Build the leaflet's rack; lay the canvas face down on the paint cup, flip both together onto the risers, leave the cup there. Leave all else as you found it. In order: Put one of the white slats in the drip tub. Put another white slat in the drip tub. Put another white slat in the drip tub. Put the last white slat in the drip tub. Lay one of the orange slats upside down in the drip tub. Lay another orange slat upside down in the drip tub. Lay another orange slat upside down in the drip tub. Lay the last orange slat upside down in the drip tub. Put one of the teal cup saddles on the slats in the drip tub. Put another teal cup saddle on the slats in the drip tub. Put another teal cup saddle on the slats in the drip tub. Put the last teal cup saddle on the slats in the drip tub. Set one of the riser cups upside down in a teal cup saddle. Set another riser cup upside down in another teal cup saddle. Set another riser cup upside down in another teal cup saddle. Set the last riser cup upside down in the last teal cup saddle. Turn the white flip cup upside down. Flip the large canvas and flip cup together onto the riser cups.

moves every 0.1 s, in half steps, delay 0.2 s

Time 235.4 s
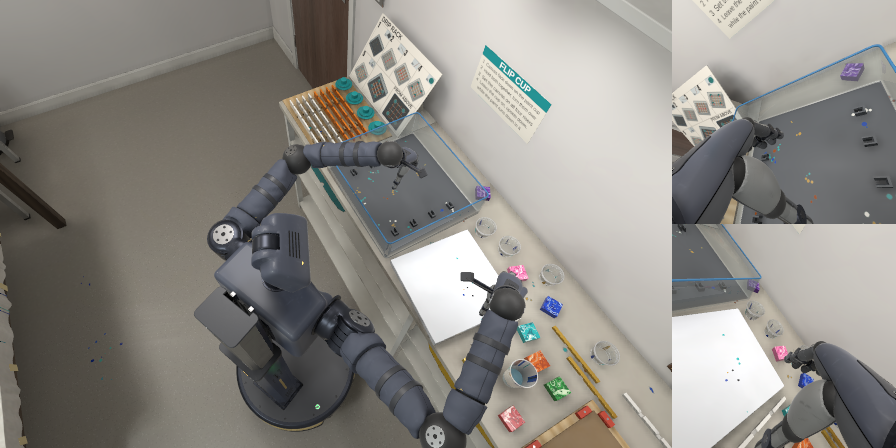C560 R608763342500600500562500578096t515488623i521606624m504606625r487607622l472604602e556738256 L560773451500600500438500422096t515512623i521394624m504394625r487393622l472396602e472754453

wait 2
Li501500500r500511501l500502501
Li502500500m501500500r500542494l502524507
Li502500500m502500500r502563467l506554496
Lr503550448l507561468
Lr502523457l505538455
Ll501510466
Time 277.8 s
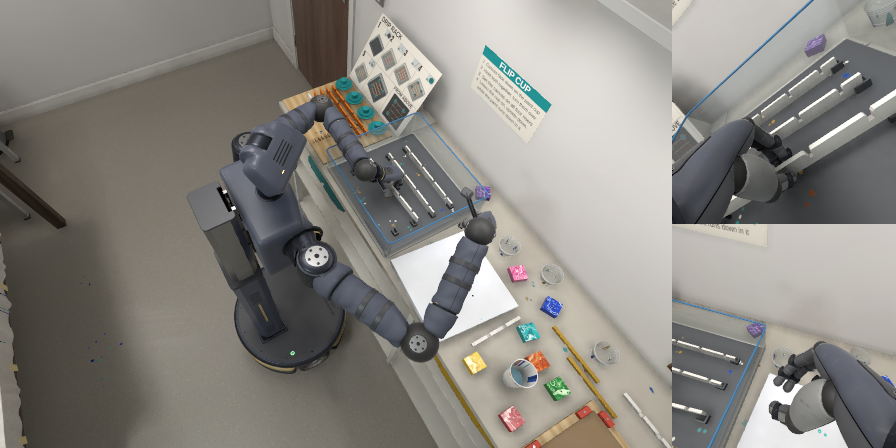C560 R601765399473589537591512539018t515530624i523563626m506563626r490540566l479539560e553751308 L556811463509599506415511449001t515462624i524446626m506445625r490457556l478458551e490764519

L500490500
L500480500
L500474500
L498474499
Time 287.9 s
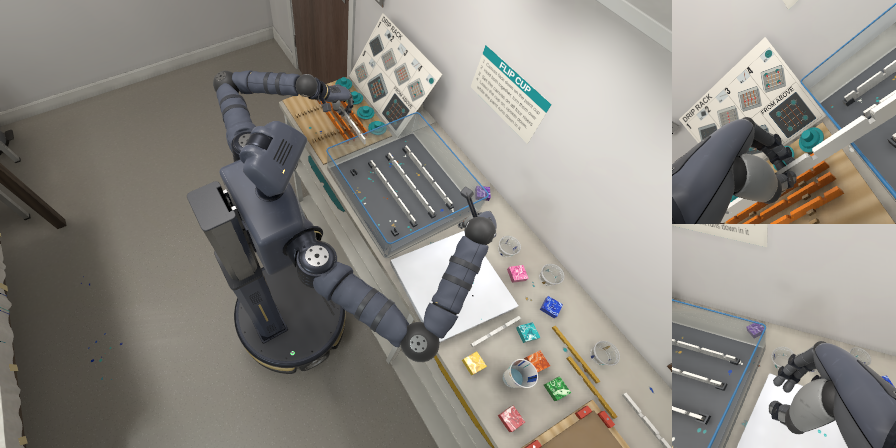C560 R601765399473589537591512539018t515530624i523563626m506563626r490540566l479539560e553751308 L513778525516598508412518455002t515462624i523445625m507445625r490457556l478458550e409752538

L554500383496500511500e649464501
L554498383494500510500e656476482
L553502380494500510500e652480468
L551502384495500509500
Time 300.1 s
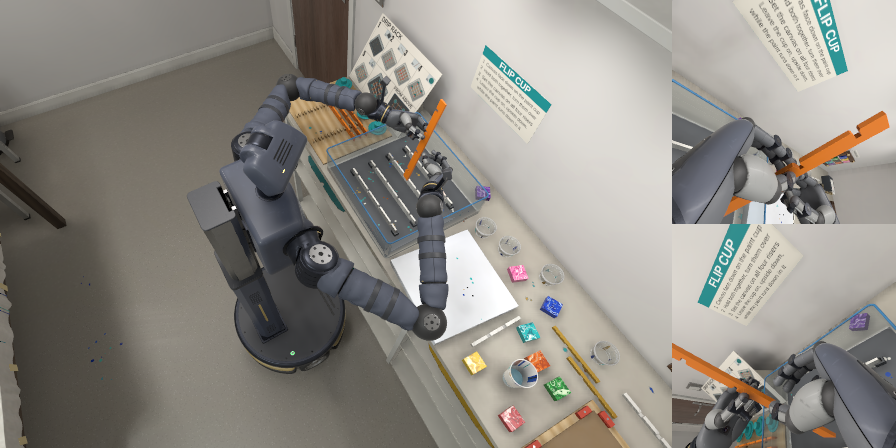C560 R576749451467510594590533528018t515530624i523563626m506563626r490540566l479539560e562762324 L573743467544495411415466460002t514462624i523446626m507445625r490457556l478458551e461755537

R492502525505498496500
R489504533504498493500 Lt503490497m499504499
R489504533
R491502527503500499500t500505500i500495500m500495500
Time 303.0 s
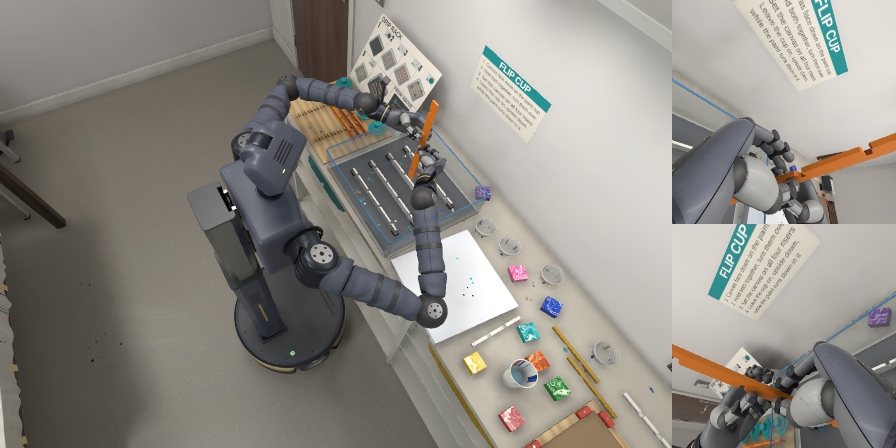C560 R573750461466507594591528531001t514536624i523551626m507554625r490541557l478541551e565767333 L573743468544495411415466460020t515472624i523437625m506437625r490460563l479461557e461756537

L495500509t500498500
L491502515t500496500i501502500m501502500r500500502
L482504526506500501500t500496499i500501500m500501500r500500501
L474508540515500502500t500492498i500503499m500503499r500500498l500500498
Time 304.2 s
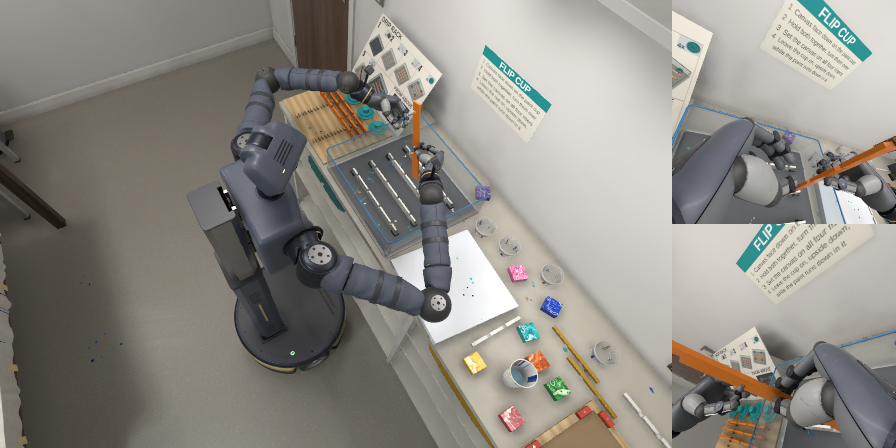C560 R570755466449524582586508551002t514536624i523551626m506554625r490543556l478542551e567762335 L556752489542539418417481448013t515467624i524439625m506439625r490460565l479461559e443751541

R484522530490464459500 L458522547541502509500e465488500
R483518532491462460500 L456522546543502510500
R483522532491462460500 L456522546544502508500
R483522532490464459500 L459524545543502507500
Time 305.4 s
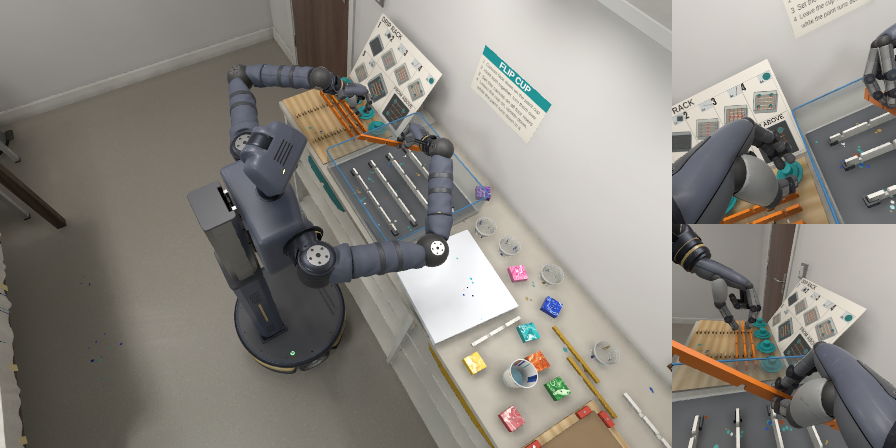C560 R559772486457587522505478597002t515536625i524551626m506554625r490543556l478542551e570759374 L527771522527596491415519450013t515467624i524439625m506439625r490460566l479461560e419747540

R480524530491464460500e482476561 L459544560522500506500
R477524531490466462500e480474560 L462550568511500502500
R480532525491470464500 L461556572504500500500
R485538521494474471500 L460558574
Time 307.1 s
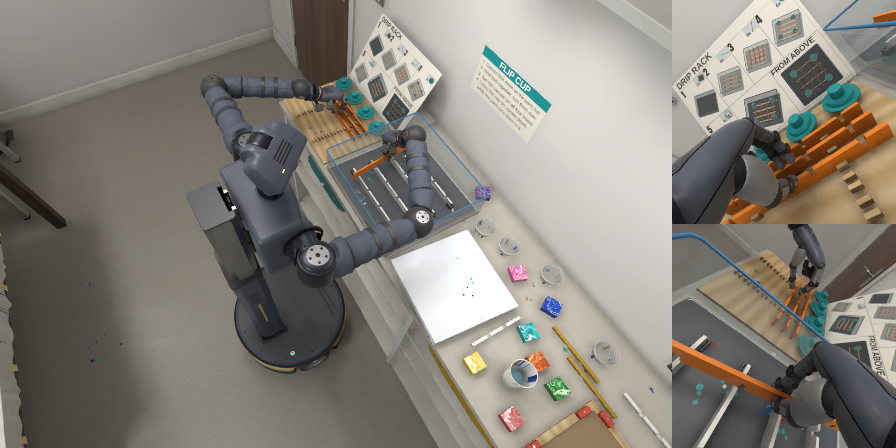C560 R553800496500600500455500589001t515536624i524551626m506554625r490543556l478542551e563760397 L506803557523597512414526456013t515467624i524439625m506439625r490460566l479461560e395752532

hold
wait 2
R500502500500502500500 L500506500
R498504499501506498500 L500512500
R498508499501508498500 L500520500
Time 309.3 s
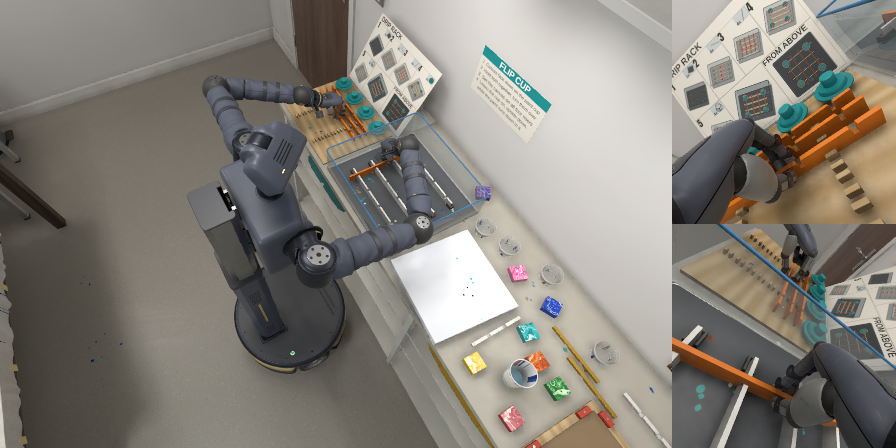C560 R552811496501600501466500594001t515536624i524551626m506554625r490543556l478542551e563764395 L506811557523597512414526456002t515462624i524445626m507444625r491460562l479460556e396752533

hold
Lr500499497l500499498
hold
Rt504511497i499498499m500498499
Rt501504499i500499500m500499500 L500494500r500499498l500499498
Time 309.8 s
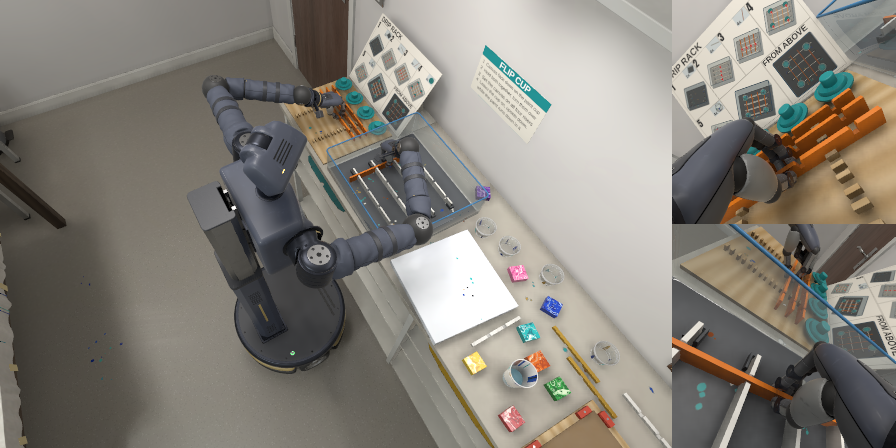C560 R552812496501600501466500594001t515536624i524551626m506554625r490543556l478542551e563765395 L506811557523597512414526456002t515462624i524445625m507445625r490459558l479459553e396752533

Rt500499500i500501500m500501500 L501486498
R500498500t500498500i500502501m500502500 L502466497497500498500
Rt500497500i500504501m500504500 L503444495492500498500r499498499
R499496497t501497500i501508502m500505500 L502418492485500498500
R499496497t501494500i499509499m500507500r500498504l500499504 L504400489479500497500
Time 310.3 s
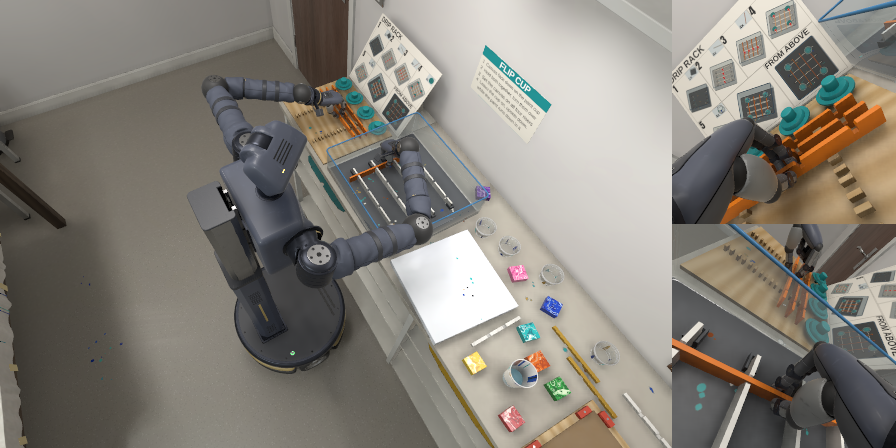C560 R552812496501600501466500594005t515534625i523552626m506555626r490543556l478542551e563765395 L507807557523597511414526456002t515462624i524445625m507445625r490458556l478458551e396752532

R500492500t500496500i500511500r500499504l500499503 L509394485475498494500
R500484500t500499500i500507498r500498507l501498506 L518396478473498495500
R500468500i501504499l500500503e503478502 L530408466470500496500
R501450498t500502500i500500499r499500503l500500503e504470500 L543422451466500494500
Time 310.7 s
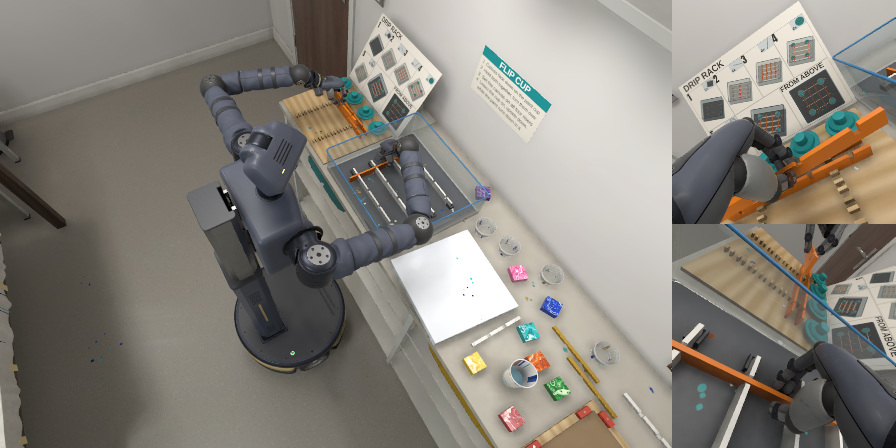C560 R552811496501600501466500594018t515529625i523560626m506562625r490541559l478541554e563765395 L508787554527596497415522451002t515462624i524445625m507445625r490457556l478458551e395751532

R504436493501504505500r500500502l500500502e508466491 L558434439465498493500
R510430487504510512500r500500502 L567444431462498493500e560484520
R519436476505520522500 L570450426460498492500e564478518
R525448466508526530500r500500502l501500501 L570450426461498491500
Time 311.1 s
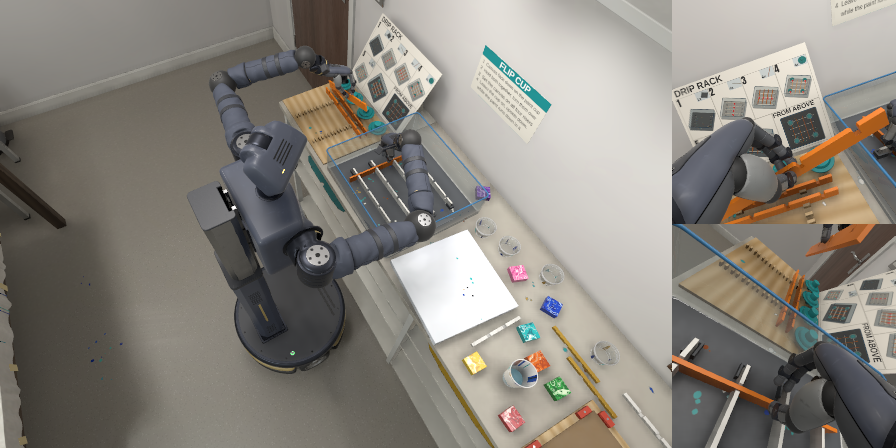C560 R552801495500600501467499594018t515530625i523564625m506563626r490541564l478540558e564759394 L517769543531591473416513446002t515462624i524445625m507445625r490457556l478458551e405750536

R530458458509530536500 L570452426460498492500
R531462456510534541500 L570452426460498492500
R531468456510536541500l500499501 L569454425460496492500
R531468456510534541500 L567460424460496492500
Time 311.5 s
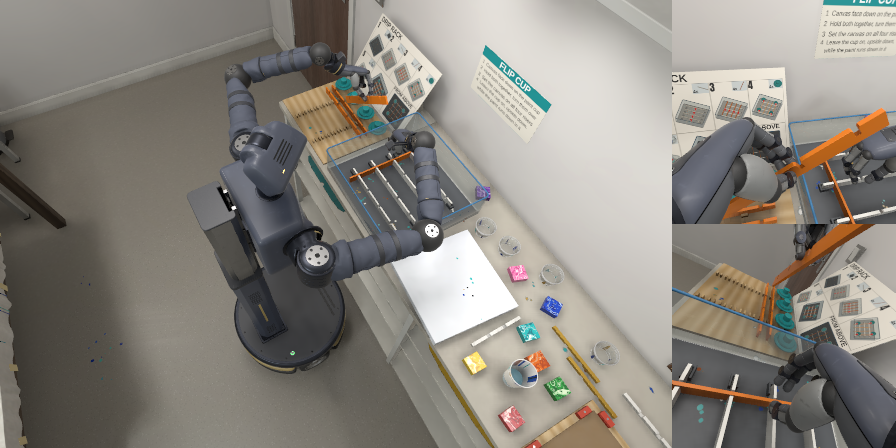C560 R557789489480598509487488598018t515530625i523563625m506563626r490541566l479540559e568758383 L533757526536577448418500443002t515462624i524445625m507445625r490457556l478458551e419746540

R531466456510534541500 L565470423460498492500e555492502
R530466455510534541500 L563482423460498490500e554496500
R531468453510534541500 L559492421459498491500e552502499
R530468455510536541500 L557498417459498491500
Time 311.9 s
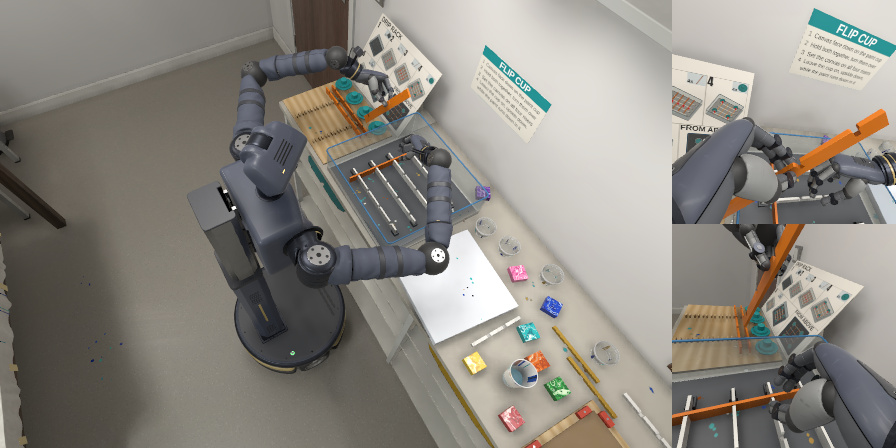C560 R563781480455586525519481596018t515530625i523563625m506563626r490540566l479539560e571763367 L549748508541556428418487444002t515462624i524445625m507444625r490457556l478458551e433744541

R528468454510536541500 L557500417457498490500
R526470453510534538500 L557502420457496490500
R527468455511534539500 L554502425460496492500
R527468455510534541500e486492433 L547500433465498493500
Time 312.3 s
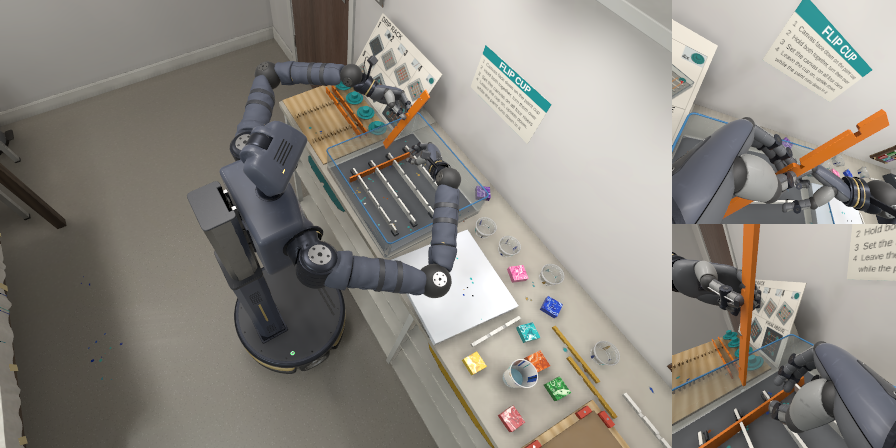C560 R569773470441566546549485586018t515530625i523563625m506563626r490540566l479539560e570765351 L562746489545527415418476449002t515462624i524446625m507444625r490457556l478458551e445746541

R525470454510534541500e485482435 L533500450474498496500
R524468456510534541500e483482436 L519500469483500497500
R521468457510534541500e481480442 L507500488
R519468460510534538500e481476446
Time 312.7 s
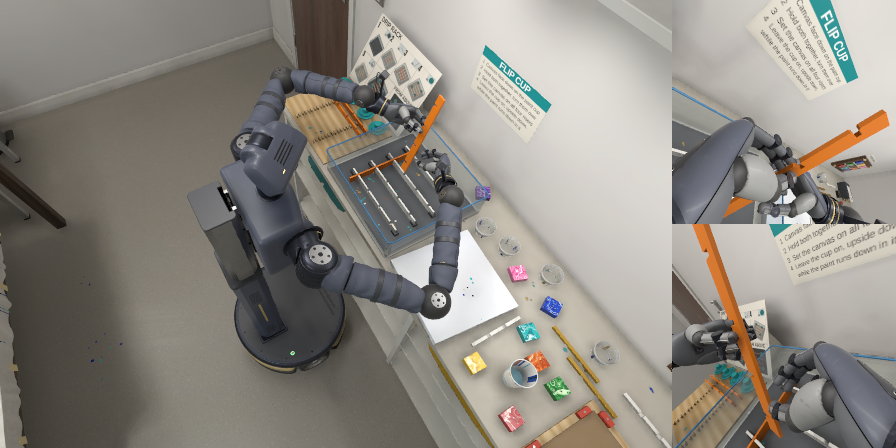C560 R575765461439543567573497568018t515530625i523563625m506563626r490540566l479539560e567764336 L573745475547502412417467455002t515462624i524446625m507444625r490457556l478458551e457749538

R511470474511532537500e486474461 L499498502e502490501
R503470490509530536500e492478479
R493474508506526532500e501482498
R488480521505522526500
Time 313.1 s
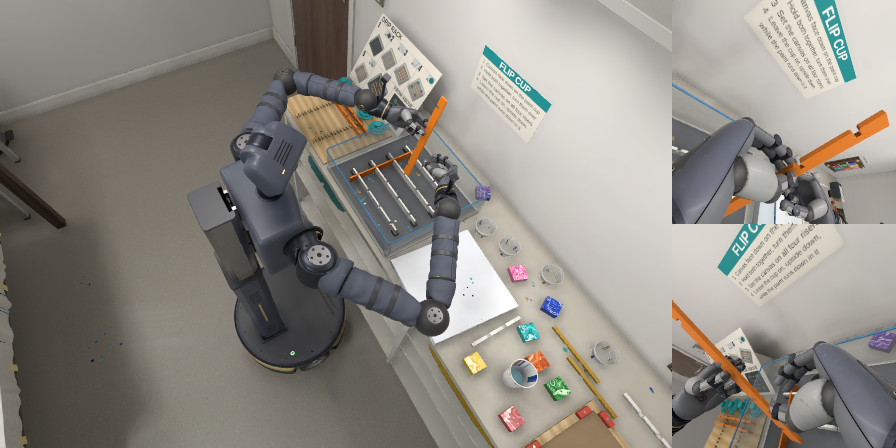C560 R580757454450520584586517548018t515530625i523563625m506563626r490540566l479539560e563759325 L574745473547499412417466456002t515462624i524446625m507444625r490457556l478458551e459749538

R489484522505516519500
R494488513503510511500
R497494505501504505500
Li499504498m499505497
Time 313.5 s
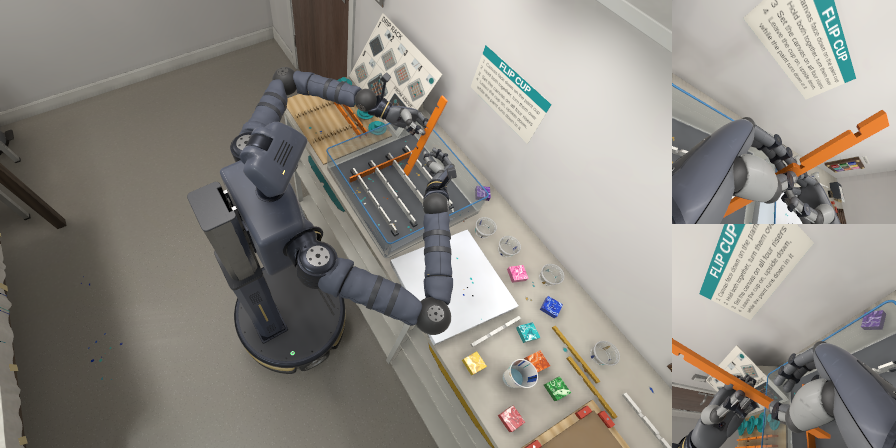C560 R578752457462507592588532534018t515530625i523563625m506563626r490540566l479539560e564757326 L574745473547499412417466456002t515462624i524446625m507444625r490457556l478458551e459749538

hold
hold
hold
hold
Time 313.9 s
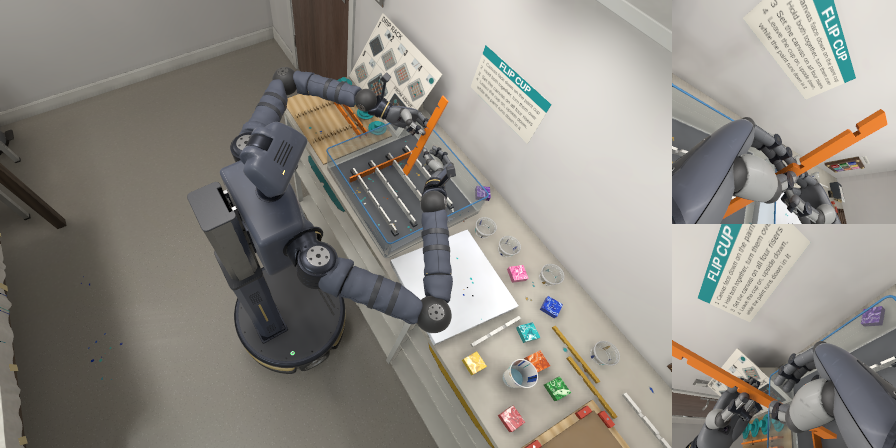C560 R578751457463506593588534533018t515530625i523563625m506563626r490540566l479539560e564757327 L574745473547499412417466456002t515462624i524445625m506445624r490457556l478458551e459749538

R497502505502498501500
R496502514504494500500
R493504524504492500500
R490504532504490500500
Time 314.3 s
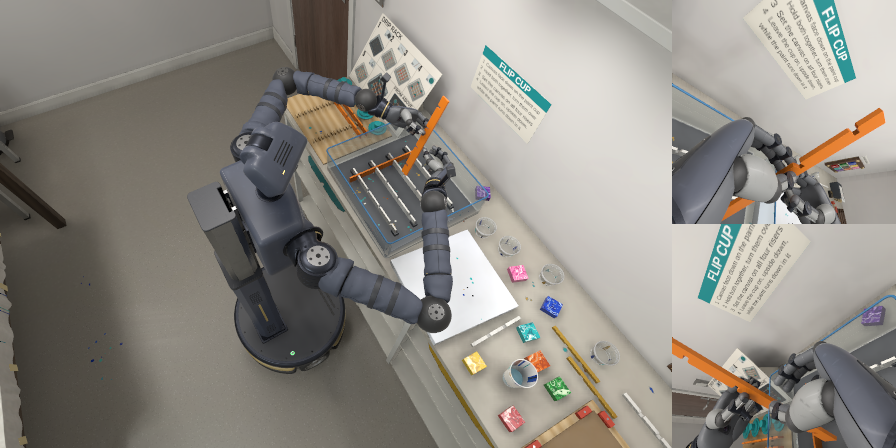C560 R578751458462505593588534534018t515530625i523563625m506563626r490540566l479539560e564758328 L574745473547499412417466456002t515462624i524445625m506445624r490457556l478458551e459749538

R490502532504492500500
R488502528504494500500t500505500i500496500m500495500
R491500518t500506500
R495500509t500506500i500495500m500494500
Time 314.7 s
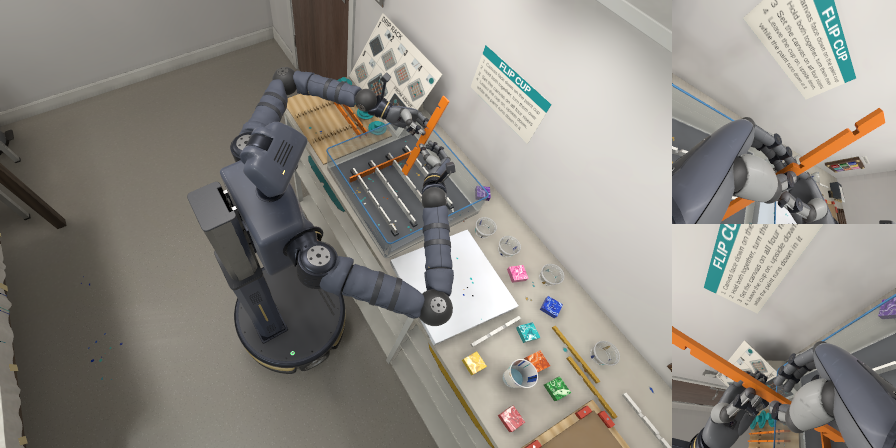C560 R576752464456502590585533541018t515530625i523563625m506563626r490540566l479539560e566759333 L574745473547499412417466456002t515462624i524445625m506445624r490457556l478458551e459749538

R498500503t500506500i500495500m500494500
Rt500505500i500495500m500494500
Ri500495500m500497500 Li499505499m500504499
Rt500501499m500500499
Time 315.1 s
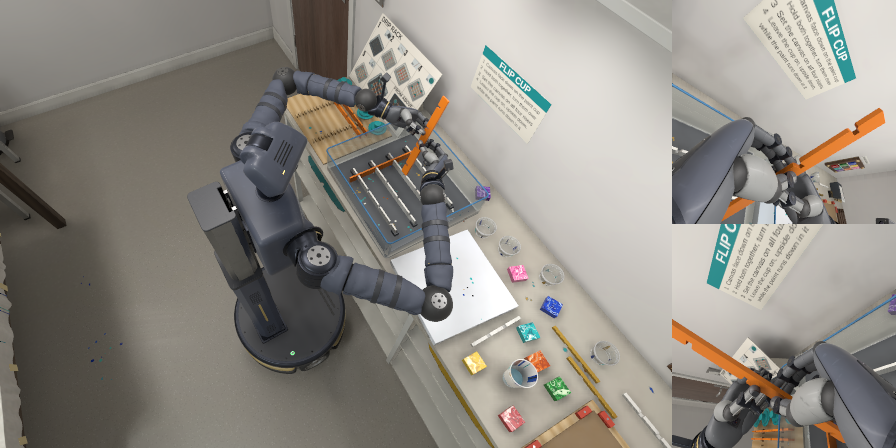C560 R574752467455501589585532542005t515537625i523558625m506557626r490540566l479539560e567760335 L574745473547499412417466456002t515462624i524445625m506445624r490457556l478458551e459749538

Rt500508498i500498499m500496498r500500499l500500499
Rt501513496i499497498m500494497r500500497l501500498
Rt501516495i499495498m500492497l501500497
Rr500500497
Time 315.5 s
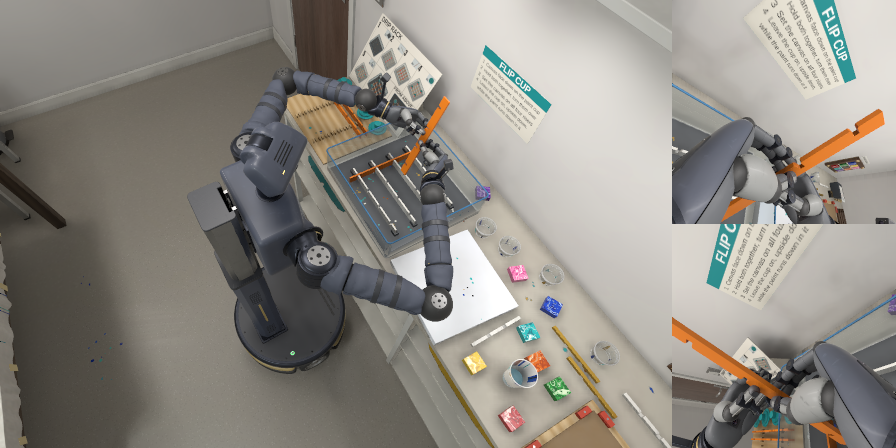C560 R574752467455501589585532542003t515537625i524555626m506556626r490540566l479539560e567760335 L574745473547499412417466456002t515462624i524445626m506445625r490457556l478458551e459749538

Rt501514495i499494498r500500497l501500497
Rr500500497
Rr500500497l501500498 Lt501492498i499504499m500503499
Rr500500497l500500498 Lt500497499i500501499m500501499
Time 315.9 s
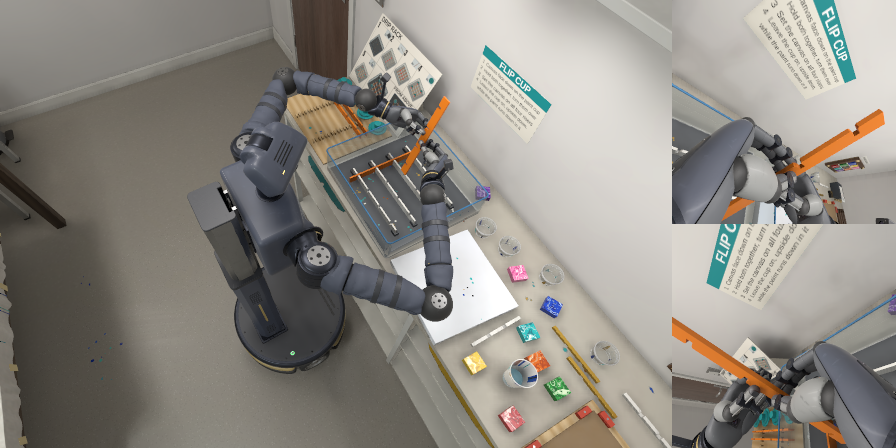C560 R574752467455501589585532542001t515539625i524555626m507555626r490540563l479539557e567760335 L574745473547499412417466456002t515462624i524445626m506445625r490457556l478458551e459749538

Lt500501500i500499500m500499500
Rr500501497l500501498 Lt500502500i500498500m500498500
Lt500503500i500497500m500497500
Lt500504500i500496500m500496500
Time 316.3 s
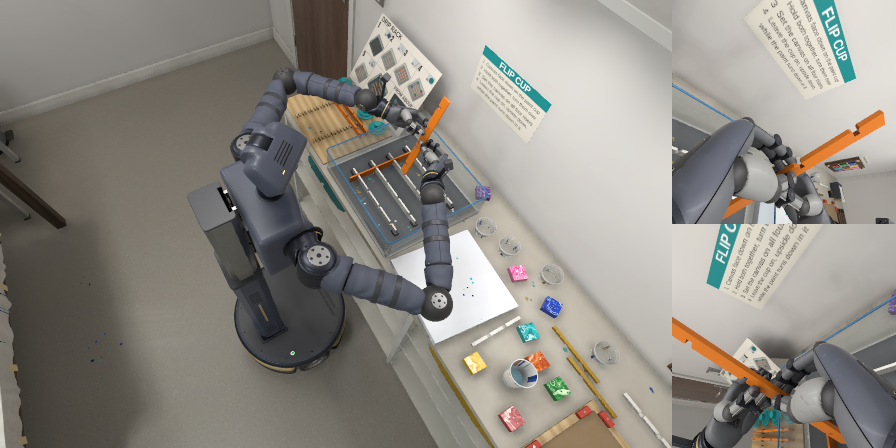C560 R574752467455501589585532542001t515539625i524555626m507555626r491540559l479539554e567760336 L574745473547499412417466456004t515463624i524444626m506444625r490457556l478458551e459749538

Rt502513495r499501499l500501499 Lt500505500i500493500m500494500r500502504l500501504
Lr500501503l500501503
Li500497500r500502507l501502505
Rr500501499l500501499 Lt500501500r500501504l500500503
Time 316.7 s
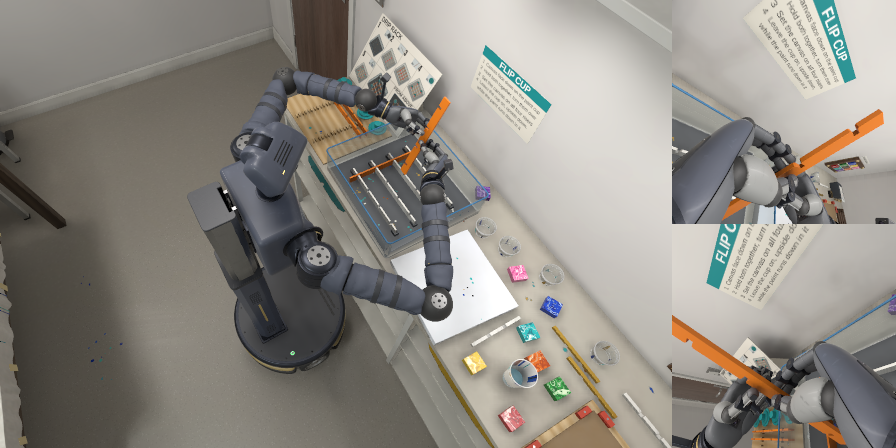C560 R574752467455501589585532542001t515539625i524555626m507555626r490541557l479540552e567760336 L574745473547499412417466456013t515467624i524440626m506439625r490457556l478459551e459749538

Lr500500504l500500503
L499500502r500500502l500500503
L498500503r500500502l500500502
L495500509r500500502l501500501
